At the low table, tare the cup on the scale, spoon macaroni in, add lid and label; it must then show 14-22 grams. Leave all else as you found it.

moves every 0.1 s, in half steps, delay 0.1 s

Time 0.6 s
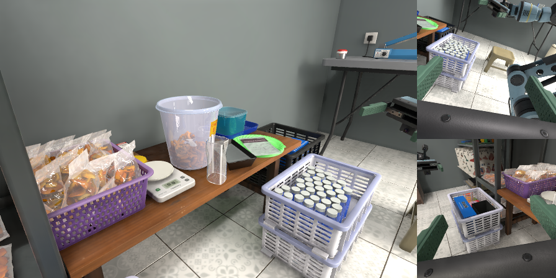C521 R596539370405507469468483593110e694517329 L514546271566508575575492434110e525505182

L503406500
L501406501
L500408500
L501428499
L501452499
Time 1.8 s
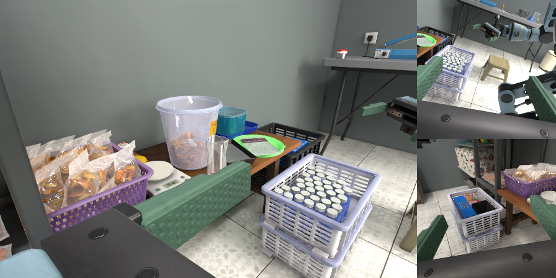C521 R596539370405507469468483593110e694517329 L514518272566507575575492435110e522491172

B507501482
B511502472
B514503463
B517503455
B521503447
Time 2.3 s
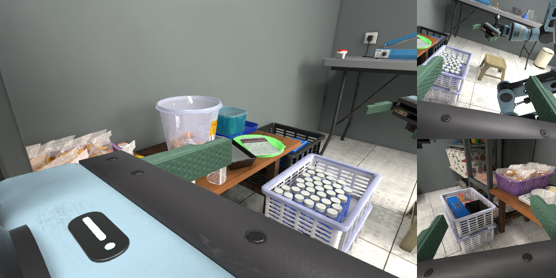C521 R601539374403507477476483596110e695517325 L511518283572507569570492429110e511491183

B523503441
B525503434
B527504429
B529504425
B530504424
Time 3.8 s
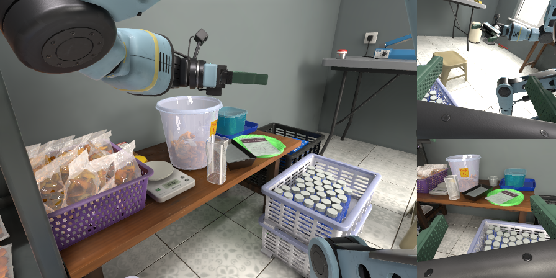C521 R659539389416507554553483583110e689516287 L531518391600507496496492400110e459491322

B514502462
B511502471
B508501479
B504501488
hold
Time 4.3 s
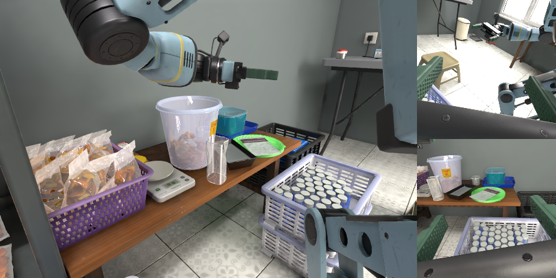C521 R669539386425507565564483575110e685517281 L543518407598507482482492402110e462491348

hold
hold
hold
hold
L501500501
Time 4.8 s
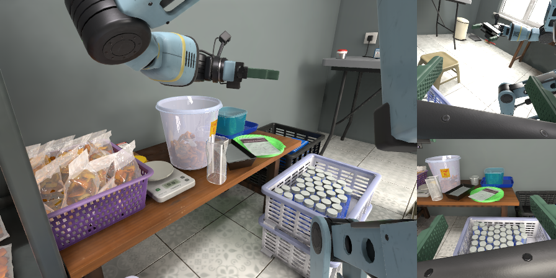C521 R669539386425507565564483575110e685517281 L543518407598507482482492402110e462491348

L504496507499498499500
L507492518500494497500e500500506
L513488530501490496500e500498511
L517484537500486494500e500498517
L518482547499484493500e501500518
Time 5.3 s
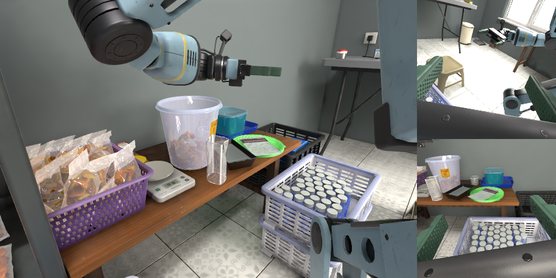C521 R670539386425507565564483575110e685516281 L545516411599505487488493401110e462491350

L520478557497480492500e503502523
L521474567497476492500e503500528
L521472572496474490500e503498531
L521470581494472492500e503496534
L518470586493468493500e504494535
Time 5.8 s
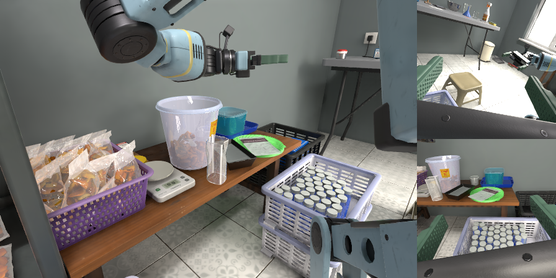C521 R669539386425507565564483575110e685517281 L552509431599496511510489401110e463491359

L513472592490466493500e504492535
L505476596487464493500e504490538
L501480600484462496500e503488540
L496484600482460499500e503484540
L487490598479460501500e501480538
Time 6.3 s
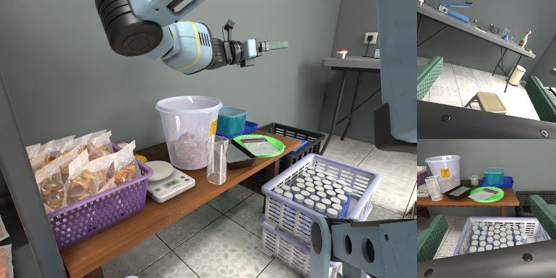C521 R669539386425507565564483575110e685517281 L553502458590495544542476412110e464488370

L480498596477460503500e501476538
L472506590473458504500e501474535
L464514583470458507500e501474533
L456520575470458510500
L446526565467458513500e499466530
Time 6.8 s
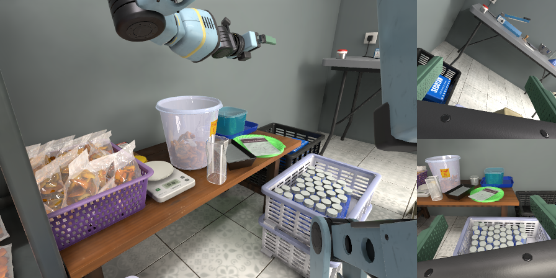C521 R669539386425507565564483575110e685517281 L545504482566514574572461443110e465481380

L440530554466460514500
L436534538466462517500
L431534527466462517500
L428536515463464517500
L425534504463464517500e497462517
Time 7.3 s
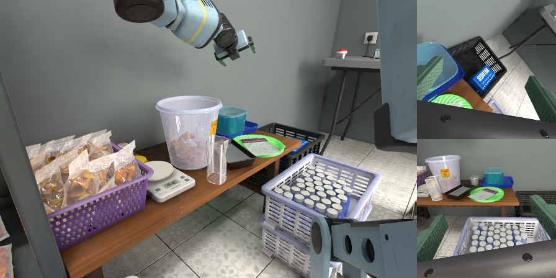C521 R669539386425507565564483575110e685517281 L527513492532548582591462486110e464472385

L426530491465466518500e497462514
L428526481465470518500e497470508
L431524473465472515500e496474504
L436520467466474514500e496474504
L445514465469478514500e496478501
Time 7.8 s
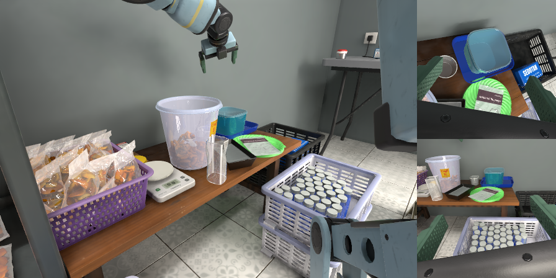C521 R669539386425507565564483575110e685517281 L507520486501575566595478524110e463463388

L449510463472480511500e499478504
L456508462473482510500e497482500
L460504463476484510500e499486501
L468504467479488507500e499486501
L475502472483490506500
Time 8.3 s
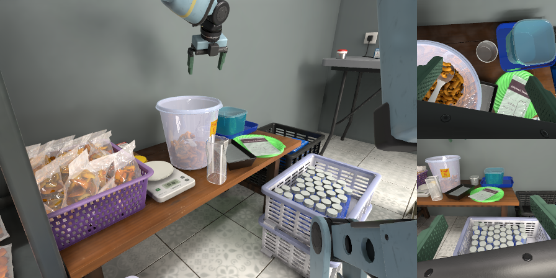C521 R669539386425507565564483575110e685516281 L496522477485587547591493541110e462459388

L480500477487492504500
L487500484492494503500
L492500491494496503500
hold
hold
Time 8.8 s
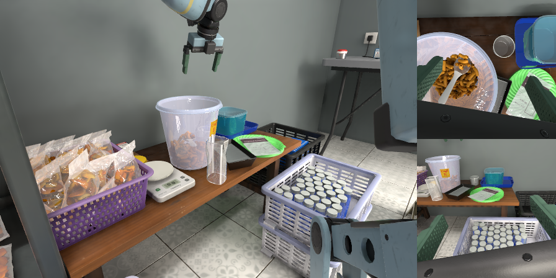C521 R669539386425507565564483575110e685517281 L492522472480591537588500547110e462458387

L500498500
R500504500
R500510500e504506499 Le499502499
R500516500e507512499 Le497508500
R499522499e506516497 L500498500e496514499
R499526499e504520499 Le497518497
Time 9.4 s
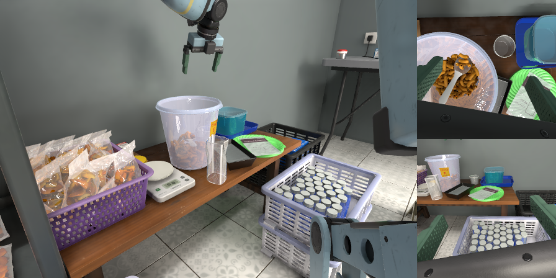C521 R669542386425507566564483575110e686519281 L492522472480591537588500547110e462459387

R500532500e506526500 L500498500e496522499
R501536501e504530501 Le496526499
R500540500e503532500 Le496528499
R500540500e503534500 Le496530499
R500540500e503536500 Le497532500
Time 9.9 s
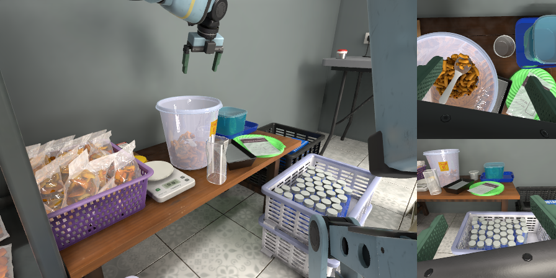C521 R669552386425507565564483575110e687527281 L492522472480591538588500547110e461467387

R501538501e503536500 Le497532500
R500536500e504534501 Le497532500
R500534500e503530500 L500500500e499530501
R500530500e503526500 Le499524501
R500524500e503522500 L500502500e499520501
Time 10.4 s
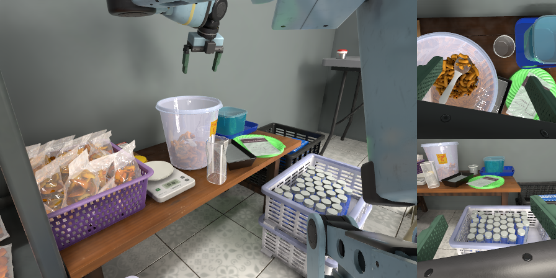C521 R669562386425507566564483575110e688536281 L492522472480591537588500547110e460475387

R500520500e503516500 Le499518501
R500512500e503510500
R500506500
L500502500
hold
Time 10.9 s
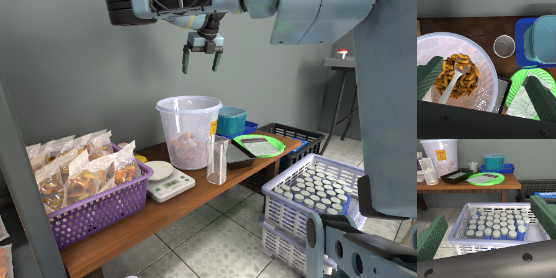C521 R669565386425507566564483575110e688538281 L492522472480591537588500547110e460477388

hold
hold
L503508514499500499481
L507516530
L511526554496496499500
L514534574494494497500
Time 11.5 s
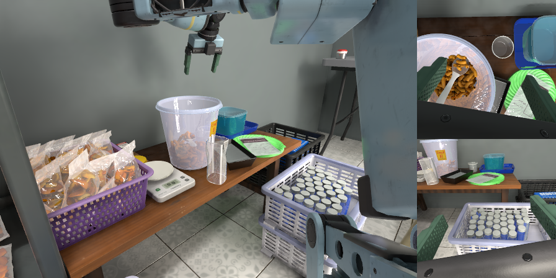C521 R669566386425507566564483575110e688538281 L493523475481591537588500547093e461478390

L518540583493494496500
L518542586494494497500
R500500500 L518546586494494497500
L517554579496496496500e568518565
L514570562497496497500e561520550
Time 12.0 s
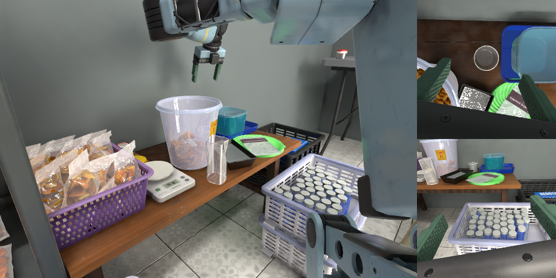C521 R669566386425507566564483575110e688538281 L497534497482594529585500552091e476485410

L508584542499496499500
L503596517
L497598500
L494596492
L499590490
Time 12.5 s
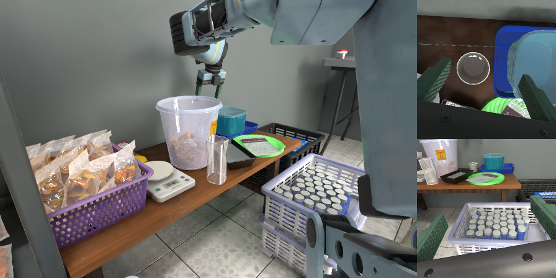C521 R669566386425507565564483575110e688538281 L498558506482595527584500554091e488494418

L499568490500500500500
L497542494
L499520499
hold
L500500500
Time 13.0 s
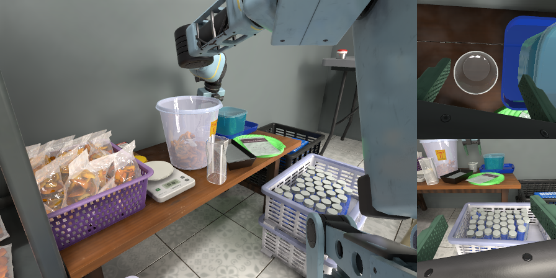C521 R669566386425507566564483575110e688538281 L498574504482595527584500554091e490501417

hold
L500502500
L499512499
L499526496
L499542493
L499552490
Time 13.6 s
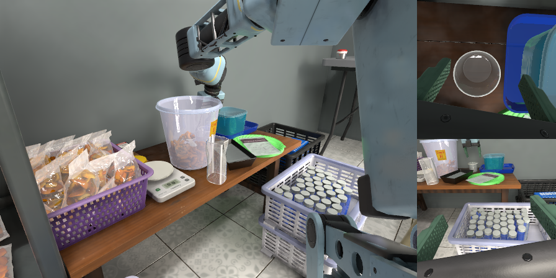C521 R669566386425507566564483575110e688538281 L498579504482595527584500554091e492503417

L499552487
L496546487e503514497
L497534492e504508499
L499524496
L500514497
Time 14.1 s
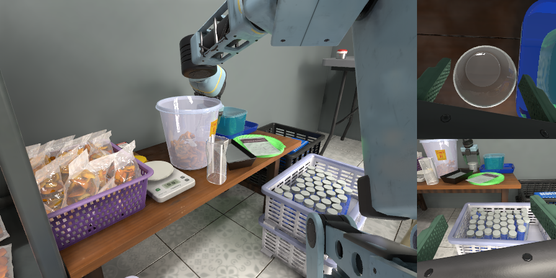C521 R669566386425507566564483575110e688539281 L497589501482595527584500554091e493507416

hold
hold
L500500500500500500496
hold
L500500500500500500496
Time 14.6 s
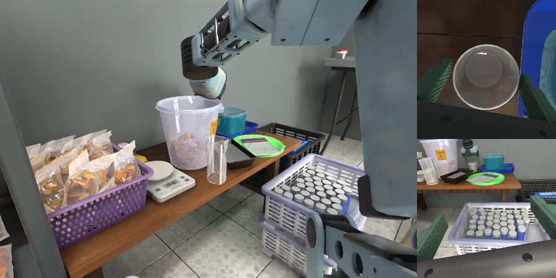C521 R669566386425507565564483575110e688538281 L497591501482595527584500554087e494508416

hold
L500500500500500500496
hold
L500500500500500500496
hold
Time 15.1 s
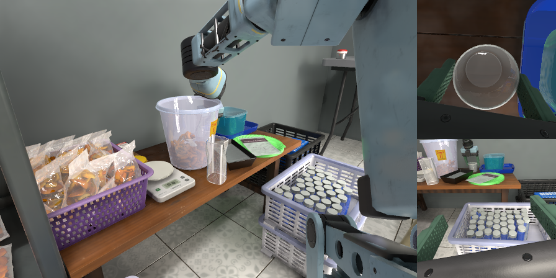C521 R669566386425507566564483575110e688538281 L497591501482595527584500554076e494508416

L500500500500500500496
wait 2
L500500500500500500496
L500500500500500500496
L500500500500500500505
hold
L500498500
L500484503
L501464507
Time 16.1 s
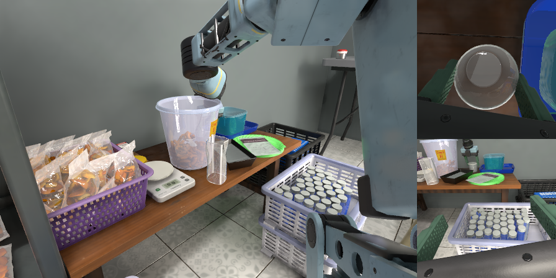C521 R669566386425507566564483575110e688538281 L497590501482595527584500554073e493507416

L504436516
L507412521
L506400520
L504396516
L503392514
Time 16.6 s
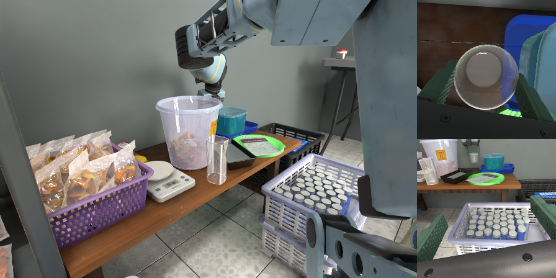C521 R669566386425507566564483575110e688538281 L498569505482595527584500554073e489497417

L503394511e489452506
L500396506e487452504
L500394500e487456501
L497394494e486458497
L492400483
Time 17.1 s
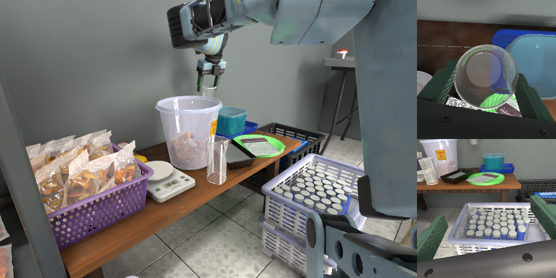C521 R669566386425507566564483575110e688539281 L499542507482595527584500554073e486487418

L477426455500498500500
L463456424500496500500
L455482407500494500500
L455496404497494500500
L454502402497496500500
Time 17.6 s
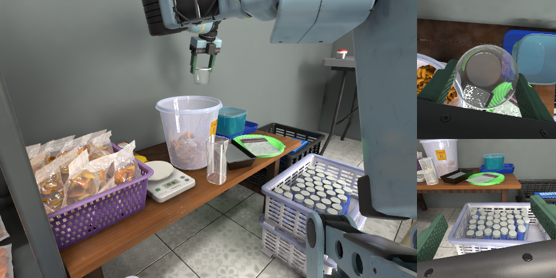C521 R669566386425507565564483575110e688539281 L490525490481594528582500557073e469481402

L452502401499494499500
L454502402499494499500
L454502399497494500500
L455500401499494499500
L454500402500494500500
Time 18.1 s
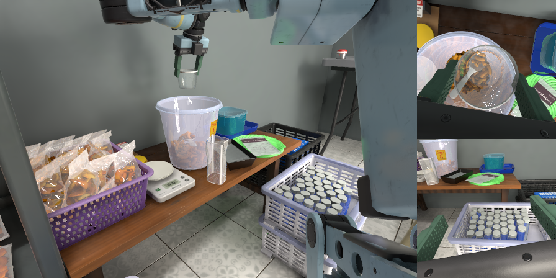C521 R669566386425507566564483575110e688539281 L478524462480595526579500561073e455474375

L454500402e478472395
L454502402499496499500
L455500404499494499500
L455500401497494500500
L456500405500494500500e512478395
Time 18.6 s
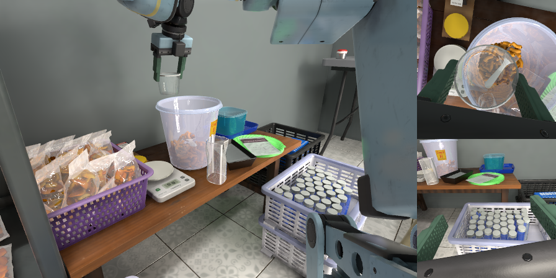C521 R669566386425507565564483575110e688538281 L466524438479594525576500564073e452468351

L456500411500494500500
L468500431
L479500456
L489500480
hold
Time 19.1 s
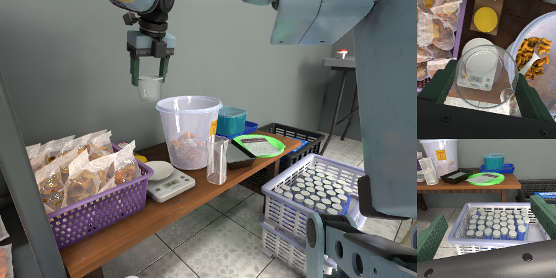C521 R669566386425507566564483575110e688538281 L456524417478595524574500567073e456462328

L500500500500498500500
hold
hold
L500514500
L499532501e497508506
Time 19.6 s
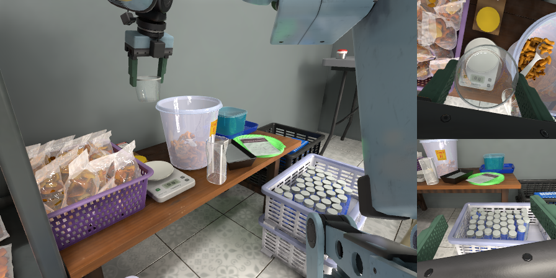C521 R669566386425507566564483575110e688538281 L456524417478595524573500568073e456462328

L499556504e494512511
L497576506e493510521
L496590504e493510530
L496594504e491512531
L497594503500502500500e490516533
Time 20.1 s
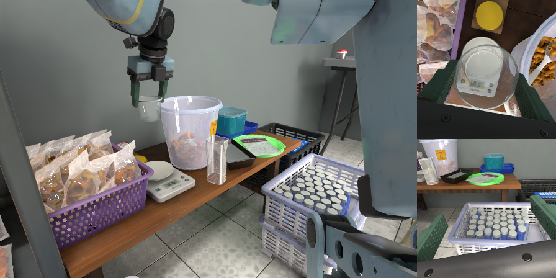C521 R669566386425507565564483575110e688539281 L455544417478595524573500568073e454465334

L499596501500504500500e490516538
L501594499501508499500e493518538
L503592494501510499500
L499580501500504500500
L494564511500496500500
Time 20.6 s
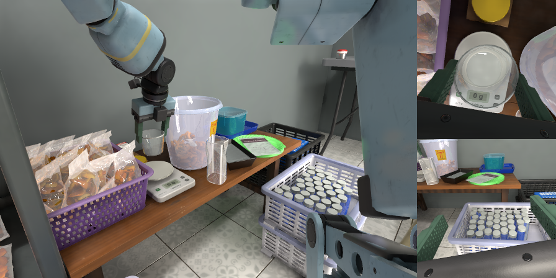C521 R669566386425507566564483575110e688538281 L455570417480595525577500563073e452470346

L493548516500492500500
L493536513500490500500
L496526507
L499516501
L499508499
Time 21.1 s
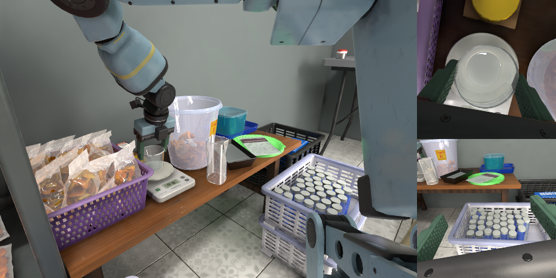C521 R669566386425507565564483575110e688538281 L453581420478595524574500568073e452474355

L500502500500500500514
L500500500500500500511
hold
hold
hold
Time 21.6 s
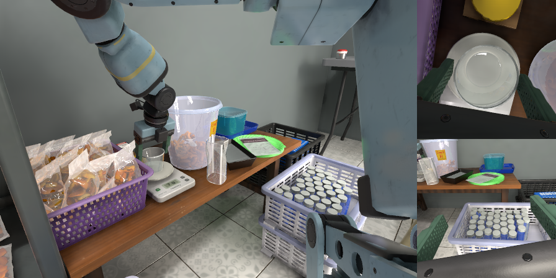C521 R669566386425507565564483575110e688538281 L453582420478595524574500568084e452474355

hold
L506486494
L514474486e500496472
L531468472e500494458
L550470462501504501500e501492456
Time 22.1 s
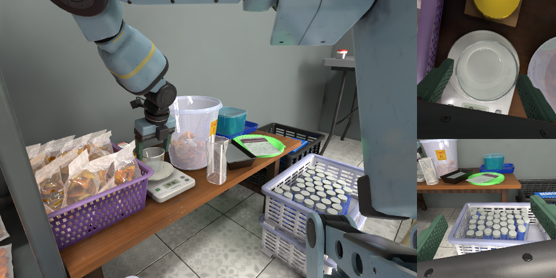C521 R669566386425507565564483575110e688539281 L455579419478595524574500568084e452473352

L555490470503516503500
L554512486506528503460
L547522499507532504460
L541524501507534504460
L540522503507534501460
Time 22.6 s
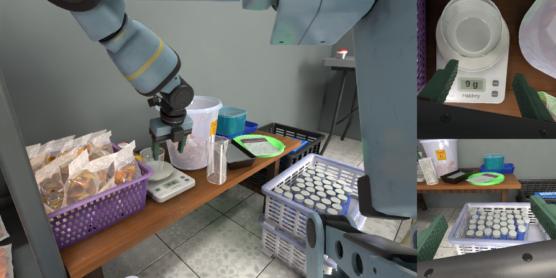C521 R669566386425507566564483575110e688538281 L470579413481593532586500551058e452473349

L538520501507530501460
L528516503506522503463
L517510503503514503500
L508506500501508501500
hold
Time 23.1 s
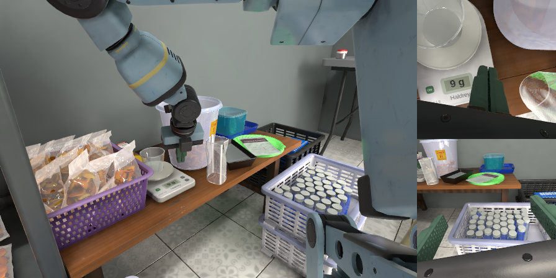C521 R669566386425507566564483575110e688538281 L477583413487591540595500531000e452474353

hold
hold
hold
L499510501
L499524501e501504530
L497540503e503510548
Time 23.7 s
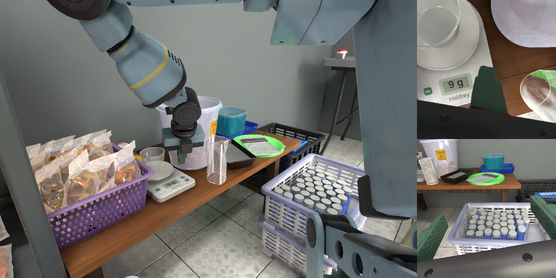C521 R669566386425507566564483575110e688538281 L477585413487591540595500530000e452475354

L497548503e504518552
L499542501e506518542
L500530500e504514530
L499520499e504510521
L500514500
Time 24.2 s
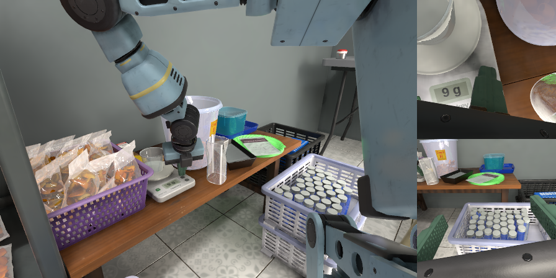C521 R669566386425507566564483575110e688538281 L477595414487591540595500530000e453479367

L500508500
hold
L500504500499498499500
hold
hold
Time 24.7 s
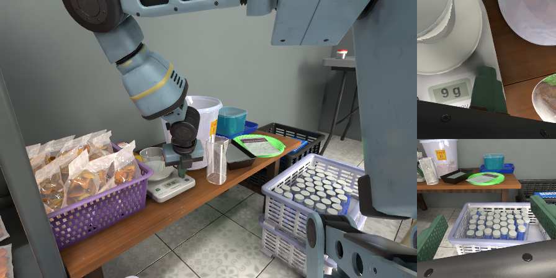C521 R670566386425507565564483575110e688538281 L477596414487591540595500531000e453479367

L500492500
L500474500
Re499500499 L500444497e493464459
L501422493
L503410492
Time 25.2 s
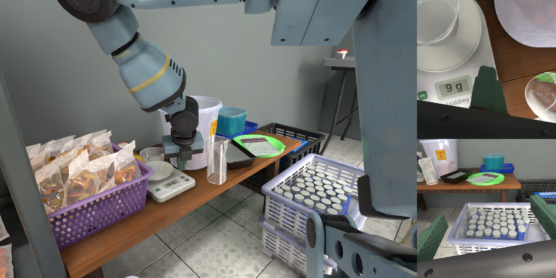C521 R669566386425507566564483575110e688538281 L477587413487591540595500531000e452475362

L503406494
L501406499e507446439
L500406506497496500500e509446446
L500406514496494499500e513448465
L500408520494492497500e513454473
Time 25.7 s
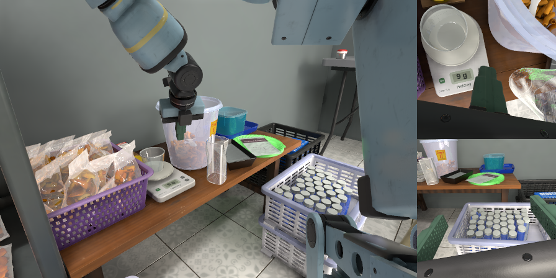C521 R669566386425507566564483575110e688539281 L477561413486591539594500533000e453460346

L499414533494490497500e510470490
L494424545494488497500e504488504
L491442562496488499500e494510523
L491458571497488500500
L493474558497490500500
